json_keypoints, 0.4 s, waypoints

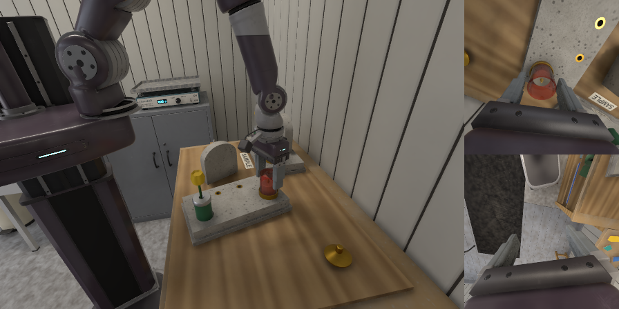R 345 -56 348, 0 0 -100, 0 100 0, 94. L 245 517 108, 0 -1 -100, -100 -3 0, 62. Base. Camera 635 205 460, -78 41 -48, 50 87 -7
{"right": {"points": [344.7, -55.8, 468.1, 344.5, -113.1, 348.2, 344.5, 0.9, 347.9]}, "left": {"points": [245.0, 518.1, 227.7, 204.1, 516.2, 107.6, 286.4, 518.4, 107.8]}, "base": [0.0, 0.0, 0.000]}

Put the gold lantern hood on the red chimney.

{"right": {"points": [345.4, -56.2, 467.9, 345.2, -113.4, 348.0, 345.2, 0.6, 347.9]}, "left": {"points": [261.0, 519.7, 283.2, 220.5, 518.4, 163.0, 302.7, 520.1, 163.4]}, "base": [0.1, 0.0, -0.001]}
